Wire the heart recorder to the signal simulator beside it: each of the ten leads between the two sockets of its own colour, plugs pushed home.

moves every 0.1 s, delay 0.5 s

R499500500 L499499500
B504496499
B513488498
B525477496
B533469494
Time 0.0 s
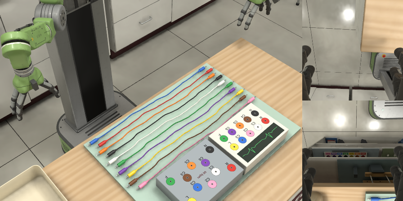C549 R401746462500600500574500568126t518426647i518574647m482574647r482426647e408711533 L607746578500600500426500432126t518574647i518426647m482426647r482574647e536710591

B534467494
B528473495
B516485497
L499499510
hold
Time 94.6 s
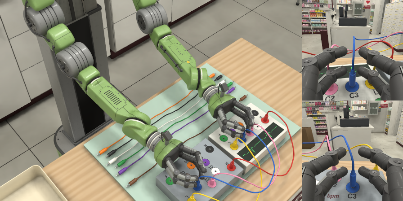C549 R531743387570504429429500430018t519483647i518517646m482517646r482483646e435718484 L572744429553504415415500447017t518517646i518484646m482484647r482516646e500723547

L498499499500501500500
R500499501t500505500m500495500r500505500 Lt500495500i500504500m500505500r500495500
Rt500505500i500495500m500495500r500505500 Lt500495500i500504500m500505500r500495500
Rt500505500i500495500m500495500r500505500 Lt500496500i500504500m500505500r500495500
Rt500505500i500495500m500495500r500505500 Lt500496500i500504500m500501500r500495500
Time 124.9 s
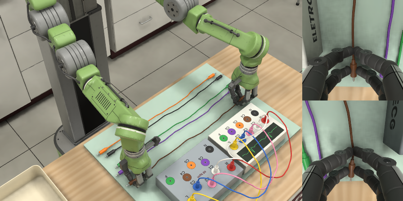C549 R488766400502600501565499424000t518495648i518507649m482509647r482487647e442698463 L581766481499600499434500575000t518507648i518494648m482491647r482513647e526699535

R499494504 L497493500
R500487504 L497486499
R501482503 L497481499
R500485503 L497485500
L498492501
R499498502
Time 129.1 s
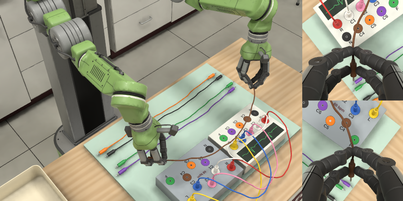C549 R505727394531594488465500406000t518495648i518506649m482509647r482487647e441678465 L583727467508594467402501479000t518507648i518495648m482491647r482513647e522683540

R526506504482511481500 L495506479478488485500
R525518505479505479500 L494518479477495482500
R522525505478500479500 L493525482476500481500
R514530506477498479500 L493530488476502480500
R507530506477498478500 L494531494476502480500
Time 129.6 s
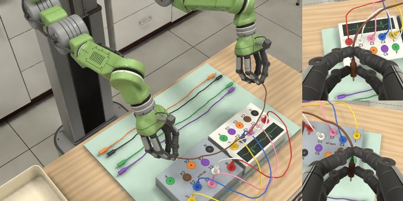C549 R514720392544579458431500428000t518495648i518506649m482509647r482487647e437686477 L583720459536579451419500441000t518507648i518495648m482491647r482513647e510694545

R500533507477498478500e483542518 L494532501476501480500e489518514
R495531507478499479500 L495531506476500481500
R493525505482500483500 L495526507481500484500
R495518504487501488500 L497519506486500488500
R498510502492500494500 L499510503
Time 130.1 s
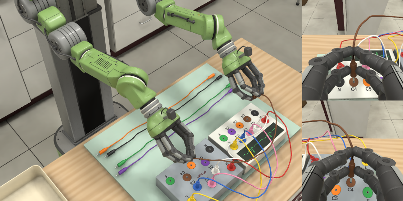C549 R525731394565538434429501430000t518495648i518506649m482509647r482487647e429705490 L581731450557539427421499438000t518507648i518495648m482491647r482513647e498711557

R498504501 L500504502497500498500
Ri500485493 L499499501499500499500
hold
R499499501 L499499501
hold
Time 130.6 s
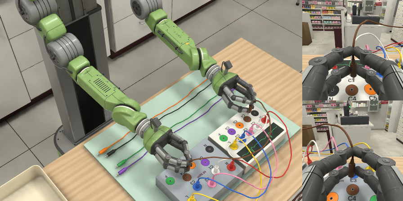C549 R523741396570503429429500430000t518495648i518506649m482509647r482487647e427717493 L579741452561503421421500439000t518507648i518495648m482491647r482513647e495717560

hold
hold
hold
R500503501497500502500 L499504501501500498500
R501508501495500504500 L499509500502500497500
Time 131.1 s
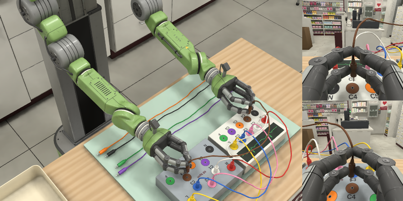C549 R523741396570502429429500430000t518495648i518506649m482509647r482487647e427717493 L579741452561501421421500439000t518507648i518495648m482491647r482513647e495717560

R501510501495500505500 L500511500502500497500
R501509501496500504500 L500509499
R500508501 L500509500
R499507501 L499507501
R499504501 L499504502
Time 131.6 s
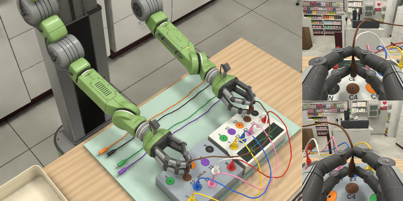C549 R523742396570501429429496430000t518495648i518506649m482509647r482487647e427717492 L579743452561501421421502439000t518507648i518495648m482491647r482513647e496717559

R499501501
hold
hold
hold
hold
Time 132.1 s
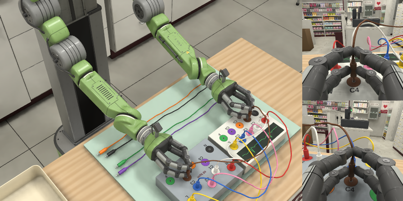C549 R524747396570501429429490430000t518495648i518506649m482509647r482487647e429717491 L579747452561501421421504439000t518507648i518495648m482491647r482513647e497718558

R500503501 L500504501
R500506501 L500506500
R500508501 L499509500
R499509501 L499510501
hold
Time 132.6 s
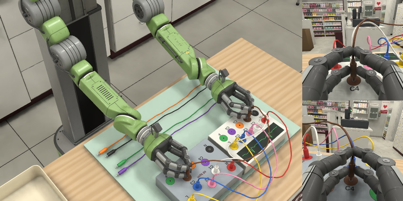C549 R524747396570501429429490430000t518495648i518506649m482509647r482487647e429717491 L579747452561501421421504439000t518507648i518495648m482491647r482513647e497718558

hold
hold
R500503501501500500500 L500504500m500511496
R500501501500500500500t500504497i500492495m500493496r500508497 L500502500500500500500t500496497i500506496m500506497r500493497
R500500501500500500500t500495498i500503497m500502498r500501499 L499501501t500504498i500496498m500498499r500499499
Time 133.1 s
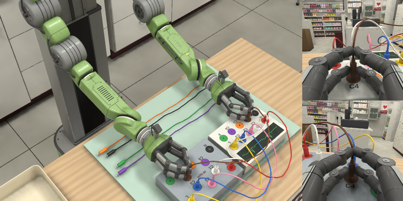C549 R524748396570500429429490430000t518495648i518506649m482509647r482487647e430717490 L579748452561500421421504439000t518507648i518495648m482491647r482513647e497718557

Rt500490499i500510498m500507499r500497500 L500500501t500509499i500489499m500493500r500503500
R500495500503500499500t500489500i500512499m500507500r500496500 L500496500500500502500t500510500i500488500m500493500r500504500
R501490499505500497500i500510500m500506500r500496500 L500489499500500503500t500507500i500491500m500494500
R501485498506500496500t500497500i500505500m500503500r500498500 L500485498500500503500t500502500i500496500m500497500r500502500
R500487499506500497500i500501500m500501500 L500487499500500503500i500499500m500499500
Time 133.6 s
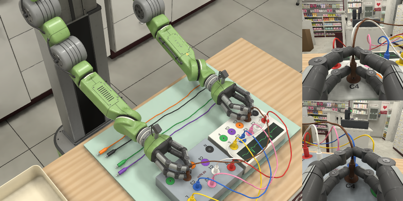C549 R524748396570500429429491430000t518493646i518507647m482511647r482487647e430717490 L579748452561500421421504439000t518508646i518494646m482489647r482513647e497718557

R500490500 L500491500
L499496500500500501500r500499500
hold
R500499500
Rt500503500i500498500m500497500r500503500 Lt500497500i500502500m500503500r500497500
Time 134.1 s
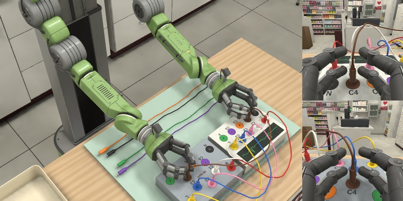C549 R524744395570503429429499430018t518483647i518517646m482517646r482483647e429716491 L580745451561503421421501439017t518517646i518483646m482483647r482517647e496717558

R500499500500499500500t500505500i500495500m500495500r500505500 Lt500495500i500504500m500505500r500495500
Rt500505500m500495500r500505500 Lt500495500i500505500m500505500r500495500
R500499500t500505500i500495500m500495500r500506500 Lt500495500i500505500m500505500r500495500
Rt500505500i500495500m500495500r500506500 Lt500495500i500505500m500505500r500495500
Rt500505500i500495500m500495500r500506500 Lt500495500i500505500m500505500r500495500
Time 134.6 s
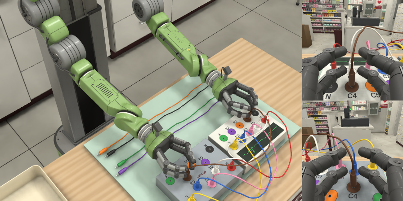C549 R525744395570503429429500430017t518484647i518517646m482517647r482484647e428716491 L580744450561504421421500439016t518516647i518483646m482484647r482516647e496717558

Rt500505500i500495500m500495500r500501500 Lt500495500i500505500m500501500r500499500
Rt500504500i500495500m500499499 Li500505500
Rt500502498i500496498m500494497r500507497 Lt500499499i500501499m500504498r500496498
R500500501t500509495i500486493m500484492r500519492 Lt500494496i500510495m500513494r500487494
R499501501t500504498i500494497m500492497r500510496 L499501501t500497498i500504497m500508497r500492497
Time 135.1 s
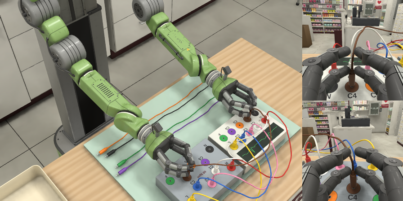C549 R525744395571504430430500429000t518493647i518509647m482510647r482491648e429716491 L580744450561504421421500439000t518507647i518491647m482489647r482510647e496717558

R499502501t500507497i500491496m500488495r500513494 Lt500496498i500506497m500510496r500491496
R499503501t500515492i500479488m500475487r500525486 L499503501t500489495i500516492m500520491r500480491
R499507501t500523486i500468479m500464478r500536477 L499507501t500481489i500528483m500531482r500469482
R498511502m500465477 L499511501t500478486i500532479m500535477r500465477
R498517502r500535477 L499516502m500535478
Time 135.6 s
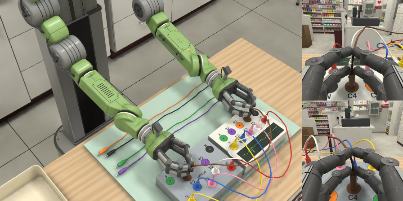C549 R525744395571503430430500429000t518494646i518506646m482509647r482492647e429716491 L580744450561503421421500439000t518505646i518493646m482490647r482509647e496717558

R498522502m500466478 L498522503t500479487i500531480r500466478
R498526502 L498526503
R498526502 L499526501
R498526503 L499526502
R498526502
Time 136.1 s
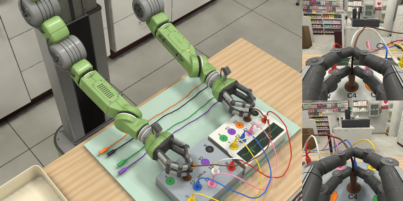C549 R525744395571501430430500429000t518496645i518505645m482508646r482493646e430716490 L579744451561501421421500439000t518504645i518494645m482491646r482508646e497717557

L500526501
hold
hold
R499513501502499502500t501519488i500472482m500469481r500532480 L500514501503500501500t500482489i500528483m500531481r500469481
R500502500501499500500t501507495i500487492m500484491r500517490 L500503501501500500500t500494495i500514492m500517491r500484491
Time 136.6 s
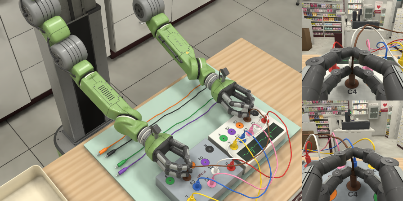C549 R525746395571499430430500429000t518496645i518505645m482508646r482493646e431716488 L579746451561499421421500439000t518504645i518494645m482491646r482508646e498717556

R500500500500500500500t500493500i500504499m500502499r500498498 L500501500500500500500t500508500i500496499m500499498r500502498
Rt500488501i500511501m500509500r500491500 L500501501t500512501i500490501m500492500r500508500
R499500501500500500500m500510501r500490501 Lt500510502i500489502m500491501r500509501
R498499503m500509501r500490501 L498500503m500491501r500509501
R493493507501500502500m500504501r500496501 L494493507501500502500m500496501r500505501
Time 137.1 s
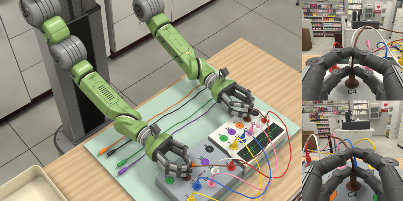C549 R525745395572499430430501428000t519495645i518505645m482508646r482492646e430716489 L579745451561499421421500439000t518505645i518494645m482491646r482508646e498718557

R489491512503500504500m500500501r500499500 L490489513504500503500m500499500r500501500
R486486513507501507500m500498500r500502500 L487485516508500505500m500502500r500498500
R487482513509501509500 L488482515510500507500
R488478512511500511500 L490479513513500510500
R487475510515500515500 L493475514517499514500
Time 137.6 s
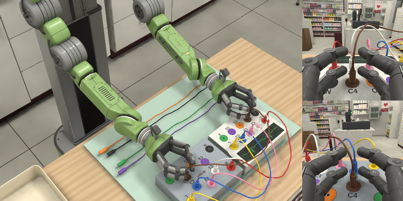C549 R524745396571501430430500429016t518484646i518516646m482518647r482482647e428717491 L578745452561501421421500439016t518516647i518484646m482482647r482519647e496718559

R486471507519500519500 L497471515521498517500
R484472503521502521500 L503472515523498519500
R483476499522501522500 L509476515524499519500
R481482495521498522500 L512482516524502518500
R480489495519492521500 L512489518523508516500
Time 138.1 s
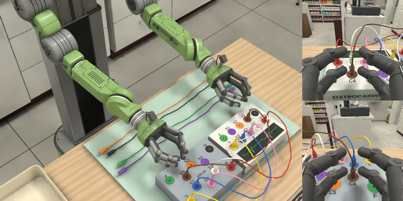C549 R518737402569525432430501429017t518483646i518516646m482516647r482484647e420714499 L573737459560525424421500438016t518516647i518484646m482484647r482517647e489714568

R480498499516485519500 L509497519521515513500
R480504502513479517500 L506504519518521511500
R480508504511476515500 L503509519516524509500
R481510506509475514500 L501510519515525507500
R482513507506474514500 L499512519515526505500
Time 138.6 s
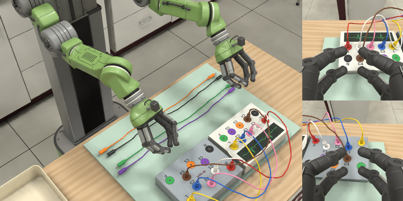C549 R508727402552572454434500425017t518483646i518516646m482516647r482484647e426701491 L577727469540572443418501443016t518516647i518484646m482484647r482516647e498700560

R483515508505473514500 L497514518514526503500
R483515508503473513500 L496514517513527501500
R483514509502473512500 L495515517513527500500
R483516511501473512500 L495515518513527499500
R483516512500473512500 L494516518512527498500
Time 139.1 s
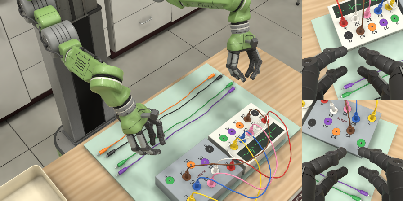C549 R499732405545588484467500406017t518483646i518516646m482516647r482484647e429692479 L578732477511588454402500478016t518516647i518484646m482484647r482516647e511691554

R483517512498473512500e506493497 L494516518511527497500e505500495
R482517512497473512500 L493517519511527496500e502505494
R482518513495473511500e504500500 L493518519511527495500e498510496
R481522514495474511500e501513509 L492522520511527494500e499507497
R482525512494476509500 L493525519509525493500
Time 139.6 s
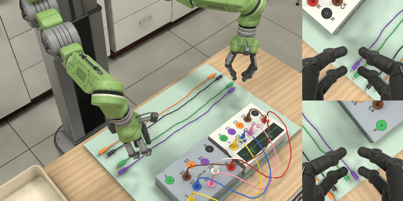C549 R489741411525597505520500402017t518483646i518516646m482516647r482484647e432689473 L575741487493597476405501531016t518516647i518484646m482484647r482516647e518688550

R484530511495479508500 L493529517507521493500
R490528507497488505500 L496528510504512496500
R497521503 L499522504
R500512500499500500500 L500512500
hold
